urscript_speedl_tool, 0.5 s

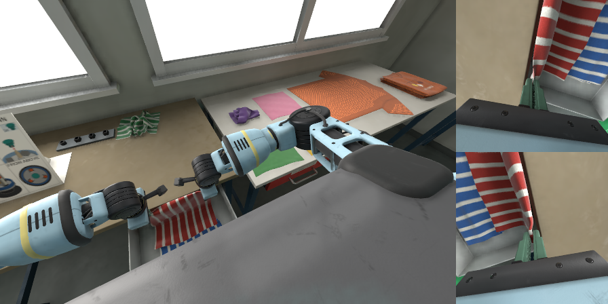R -93 567 275, -15 97 17, -40 -21 89, 7. L -295 567 184, -16 97 16, 39 21 -90, 2. Base. Head -25 50. Camera 1386, 0 77 64, 100 0 0

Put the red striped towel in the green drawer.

speedl(in_tool([-0.001, -0.022, 0.039, -0.09, -0.01, 0.00]), a=5) # right
rq_move(244) # right
speedl(in_tool([0.002, 0.017, 0.040, 0.09, 0.00, 0.00]), a=5) # left
rq_move(248) # left
set_base([0.000, 0.000, 0.000])
set_head([0.00, 0.00])
